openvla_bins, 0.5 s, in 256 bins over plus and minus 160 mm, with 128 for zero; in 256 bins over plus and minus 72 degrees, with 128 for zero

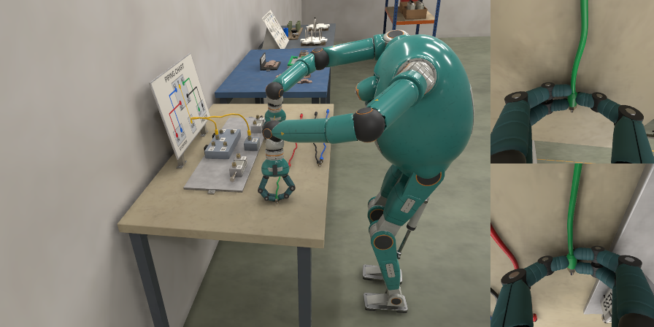R 137 -117 1777, 8 76 65, -100 2 10, 6, tips 0 -13 129, 12 10 130, -12 11 130. L 105 122 1340, 7 96 28, 99 -4 -9, 5, tips 0 13 129, 12 -8 129, -12 -11 130. Base. Camera 1604, -8 -88 -48

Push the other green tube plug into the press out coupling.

128 124 126 128 128 128 0 128 128 128 128 128 128 128 128 128 128 124 126 128 128 128 0 128 128 128 128 128 128 128 128 128 128 128 128
